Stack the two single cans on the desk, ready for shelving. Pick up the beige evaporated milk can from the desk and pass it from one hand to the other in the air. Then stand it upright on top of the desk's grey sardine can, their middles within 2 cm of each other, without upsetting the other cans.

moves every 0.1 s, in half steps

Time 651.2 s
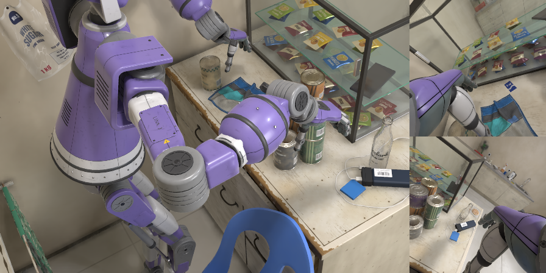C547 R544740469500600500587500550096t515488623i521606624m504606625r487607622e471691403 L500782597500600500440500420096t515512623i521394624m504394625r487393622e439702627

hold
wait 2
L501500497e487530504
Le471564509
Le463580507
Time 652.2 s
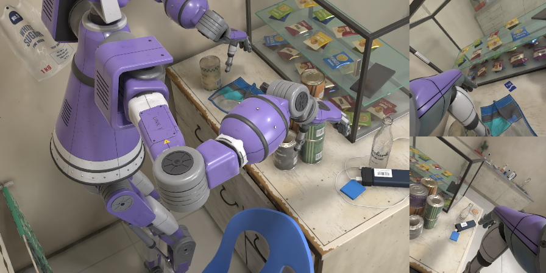C547 R544740469500600500587500550096t515488623i521606624m504606625r487607622e471691403 L500782596500600500440500420096t515512623i521394624m504394625r487393622e429725627

Le472574474
Le474576468
Le475574463
L500500500e476572456
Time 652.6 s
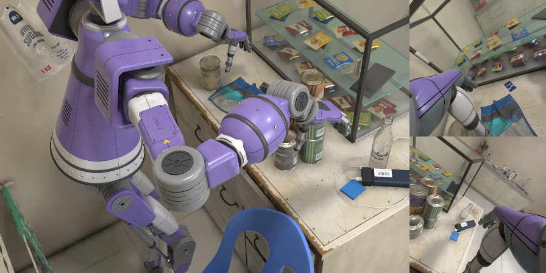C547 R544740469500600500587500550096t515488623i521606624m504606625r487607622e471691403 L500782596500600499440499420096t515512623i521394624m504394625r487393622e423741620

Le480568450
Le483568442
Le485566436
L502500499502500499500e489560432
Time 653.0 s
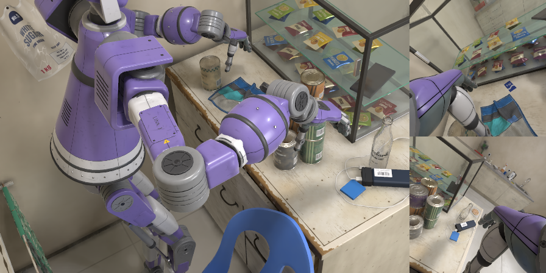C547 R544740469500600500587500550096t515488623i521606624m504606625r487607622e471691403 L500782597500600499440500420096t515512623i521394624m504394625r487393622e420755609

Le492558424
L500500500e494550419
Le497538428
hold
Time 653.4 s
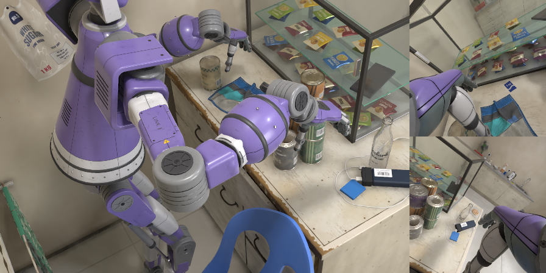C547 R544740469500600500587500550096t515488623i521606624m504606625r487607622e471691403 L500782597500600500440500420096t515512623i521394624m504394625r487393622e418766592

L500502500
hold
hold
L480500518500492500500
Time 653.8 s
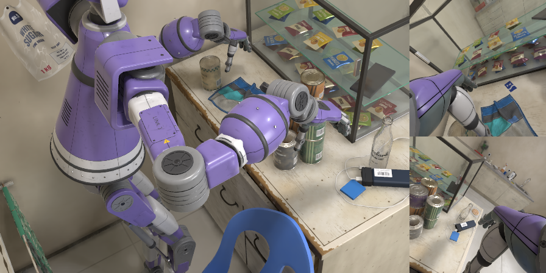C547 R544740469500600500587500550096t515488623i521606624m504606625r487607622e471691403 L500782597500600500440500420096t515512623i521394624m504394625r487393622e418766592

L460500541500484500500
L442496559500478500500
L432494571500476500500
L427496571500476500500
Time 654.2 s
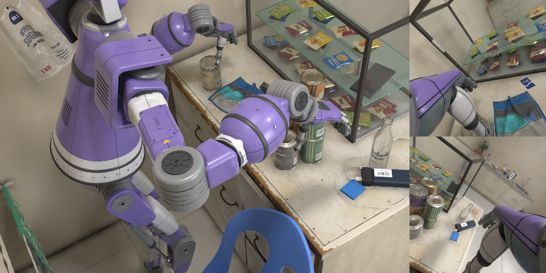C547 R544740469500600500587500550096t515488623i521606624m504606625r487607622e471691403 L489782608501600500452500412096t515512623i521394624m504394625r487393622e409766595

L432506566501476502500
L451532546501482502500
L475556526500488500500
L489556510
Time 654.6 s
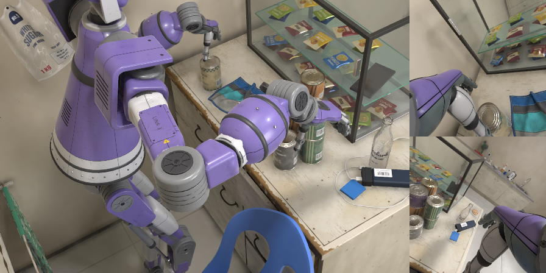C547 R544740469500600500587500550096t515488623i521606624m504606625r487607622e471691403 L478788619500600500465500406096t515512623i521394624m504394625r487393622e398767596

L497542504500496500500
L500522500
hold
hold
